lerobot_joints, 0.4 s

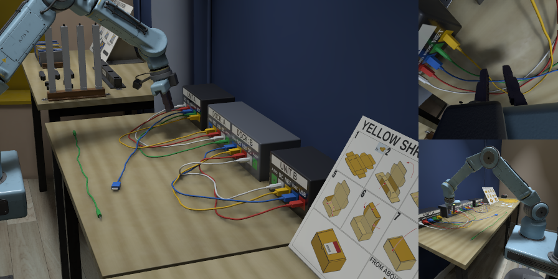R joints -32 41 -22 88 -8 49 30, 644 156 95, 23 -13 -96, -49 -87 0, 24. Torso joints 408. Base. Camera 125 -1620 608, 32 89 -32, 94 -34 0
{"j1.pos": -32.1, "j2.pos": 41.4, "j3.pos": -21.7, "j4.pos": 88.0, "j5.pos": -7.9, "j6.pos": 48.9, "j7.pos": 30.1, "grip.pos": 33, "t1.pos": 407.7, "forward.pos": 0.0, "left.pos": 0.0, "turn_left.pos": 0.0}

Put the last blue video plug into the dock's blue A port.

{"j1.pos": -33.0, "j2.pos": 36.2, "j3.pos": -28.7, "j4.pos": 101.0, "j5.pos": -5.4, "j6.pos": 44.5, "j7.pos": 40.9, "grip.pos": 33, "t1.pos": 407.8, "forward.pos": 0.1, "left.pos": 0.1, "turn_left.pos": 0.0}
